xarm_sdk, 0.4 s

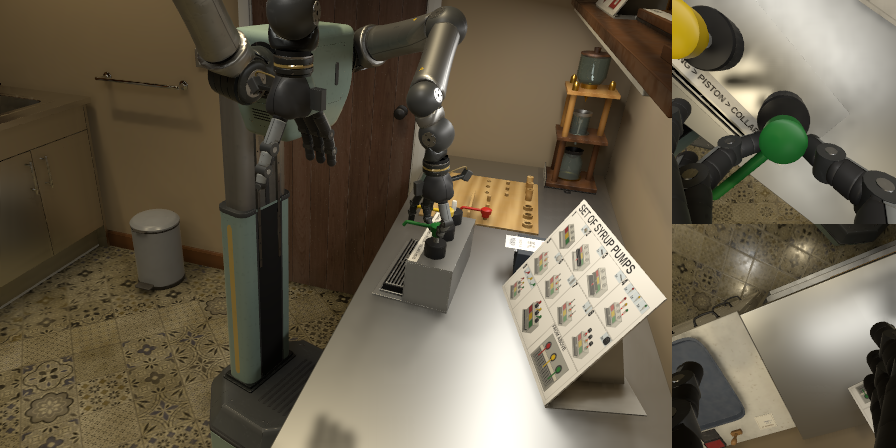R 449 -501 1319, 0 0 -100, 0 100 0, 126, tips 0 -75 145, 23 74 147, 0 74 147, -23 74 147. L 522 -65 1058, 6 11 -99, 83 -56 -1, 23, tips 0 21 143, 23 -78 145, 0 -21 145, -23 -78 145. Base. Camera 974 -1141 1626, -51 74 -44, 82 58 3
right.set_servo_cartesian([449.2, -501.3, 1319.3, 179.9, -0.1, 180.0])
right.set_gripper_position(850)
right.move_thumb(0.0, -75.3, 145.1)
right.move_index(23.0, 73.6, 146.7)
right.move_middle(0.0, 73.6, 146.7)
right.move_ring(-23.0, 73.6, 146.7)
left.set_servo_cartesian([522.2, -64.6, 1058.1, -179.4, -7.3, 55.9])
left.set_gripper_position(158)
left.move_thumb(0.0, 20.6, 142.6)
left.move_index(23.0, -77.5, 144.9)
left.move_middle(0.0, -20.5, 144.8)
left.move_ring(-23.0, -78.0, 144.7)
base.move(0.0, 0.0, 0.0)

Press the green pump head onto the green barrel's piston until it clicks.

right.set_servo_cartesian([449.4, -500.7, 1319.6, 179.9, -0.1, 180.0])
left.set_servo_cartesian([524.5, -60.8, 1061.3, -179.7, -7.5, 56.0])
left.set_gripper_position(57)
left.move_thumb(0.0, -16.6, 120.6)
left.move_index(23.0, -77.6, 144.9)
left.move_middle(0.0, 33.8, 103.0)
left.move_ring(-23.0, -78.1, 144.6)
